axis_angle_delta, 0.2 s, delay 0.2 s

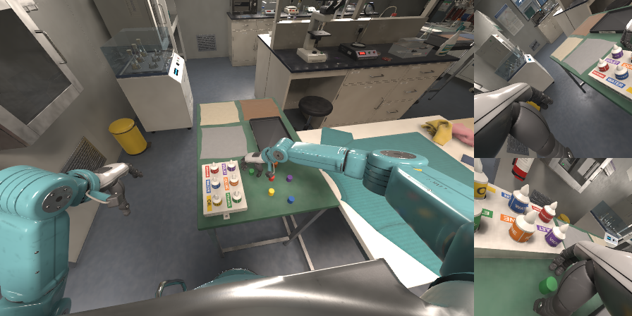R 534 -136 824, -1 0 -100, 69 73 0, 56, tips 15 12 124, 21 82 126, 4 82 125. L 379 254 1020, 0 0 -100, -100 0 0, 96, tips 15 12 123, 21 -106 124, 4 -106 125. Base. Head -8 50. Camera 123 -11 1426, 64 -9 -77, -14 -99 0

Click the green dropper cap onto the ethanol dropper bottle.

right position: 0.0 0.0 -0.5; rotation: -0.40 -0.88 -0.27 0.1; gripper: 5.3; thumb: 0.0 0.4 0.0; index: 0.0 -0.2 0.0; middle: 0.0 -0.2 0.0
left position: 0.0 0.0 0.0
head: -0.1 0.0
